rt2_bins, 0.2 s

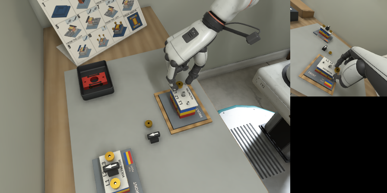R 482 -110 911, 0 0 -100, 100 0 0, 11, tips 22 43 176, 31 93 179, 8 57 90, -14 54 84, -29 54 77. Camera 712 295 1426, -15 -59 -79, -95 30 -5

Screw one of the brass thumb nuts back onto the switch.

0 123 111 128 128 128 128 244 128 128 128 127 124 127 128 128 128 128 128 128 128 128 128
